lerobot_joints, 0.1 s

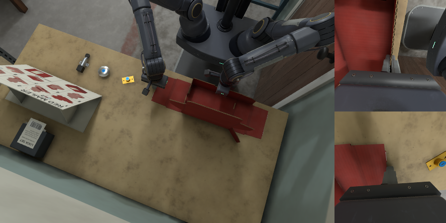R joints 23 34 43 94 -47 74 33, 481 -213 12, 0 -5 -100, 3 -100 5, 0. L joints 1 27 35 106 -35 67 -38, 397 85 35, 1 0 -100, -100 -2 -1, 3. Torso joints 343. Base. Camera 835 -18 1049, -24 -9 -97, -36 93 1
{"right_j1.pos": 23.4, "right_j2.pos": 34.1, "right_j3.pos": 42.8, "right_j4.pos": 94.2, "right_j5.pos": -46.9, "right_j6.pos": 73.7, "right_j7.pos": 33.4, "right_grip.pos": 0, "left_j1.pos": 1.1, "left_j2.pos": 26.5, "left_j3.pos": 35.1, "left_j4.pos": 106.3, "left_j5.pos": -35.1, "left_j6.pos": 67.5, "left_j7.pos": -38.2, "left_grip.pos": 2, "t1.pos": 343.3, "forward.pos": 0.0, "left.pos": 0.0, "turn_left.pos": 0.0}

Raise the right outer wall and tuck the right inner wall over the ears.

{"right_j1.pos": 23.0, "right_j2.pos": 33.7, "right_j3.pos": 43.2, "right_j4.pos": 93.9, "right_j5.pos": -46.0, "right_j6.pos": 74.2, "right_j7.pos": 33.4, "right_grip.pos": 3, "left_j1.pos": 1.2, "left_j2.pos": 27.1, "left_j3.pos": 35.0, "left_j4.pos": 106.4, "left_j5.pos": -35.2, "left_j6.pos": 67.3, "left_j7.pos": -38.4, "left_grip.pos": 0, "t1.pos": 342.7, "forward.pos": 0.0, "left.pos": 0.0, "turn_left.pos": 0.0}
